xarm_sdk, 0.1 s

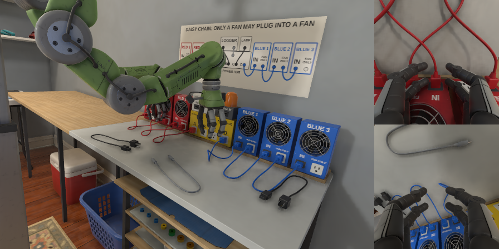R 449 -302 133, 10 -6 -99, 44 90 -1, 36, tips 18 -26 146, 18 26 147, -18 26 147, -18 -26 146. L 630 193 51, 5 0 -100, 0 100 0, 35, tips 18 25 147, 18 -26 147, -18 -24 146, -18 26 146. Base. Camera -168 -702 344, 74 62 -26, 65 -75 9
right.set_servo_cartesian([448.6, -302.1, 133.2, -179.6, 6.7, 153.7])
right.set_gripper_position(242)
right.move_thumb(18.4, -26.1, 146.3)
right.move_index(18.4, 25.8, 147.0)
right.move_middle(-18.4, 26.1, 146.7)
right.move_ring(-18.4, -26.0, 146.4)
left.set_servo_cartesian([630.1, 192.7, 50.5, -179.8, 3.1, 179.8])
left.set_gripper_position(235)
left.move_thumb(18.3, 25.1, 146.7)
left.move_index(18.4, -25.8, 146.6)
left.move_middle(-18.4, -24.0, 146.1)
left.move_ring(-18.4, 25.8, 146.4)
base.move(0.0, 0.0, 0.0)

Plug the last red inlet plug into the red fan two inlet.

right.set_servo_cartesian([458.8, -236.5, 128.4, -180.2, 7.4, 144.6])
right.set_gripper_position(243)
right.move_index(18.4, 25.9, 147.0)
right.move_middle(-18.4, 26.4, 146.6)
right.move_ring(-18.4, -26.1, 146.3)
left.set_servo_cartesian([623.9, 192.1, 58.1, -179.9, 2.9, 179.8])
left.set_gripper_position(227)
left.move_thumb(18.2, 24.8, 146.7)
left.move_index(18.4, -24.7, 146.7)
left.move_middle(-18.4, -30.5, 147.1)
left.move_ring(-18.4, 26.1, 146.3)
base.move(0.2, -0.1, 0.0)
